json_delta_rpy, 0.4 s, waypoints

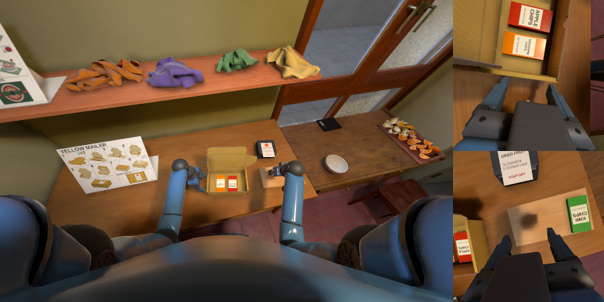R 482 -290 129, 38 2 -93, 4 -100 0, 75. L 439 134 77, 0 -38 -93, -100 0 0, 80. Base. Head 0 56. Camera 101 0 913, 56 0 -83, 0 -100 0

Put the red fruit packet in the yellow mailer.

{"right": {"position": {"x": 21.2, "y": -138.7, "z": -3.9}, "rotation": {"roll": -0.3, "pitch": 0.0, "yaw": 1.1}}, "left": {"position": {"x": 0.0, "y": -0.2, "z": 0.0}}, "head": {"pan": 0.1, "tilt": 0.0}}
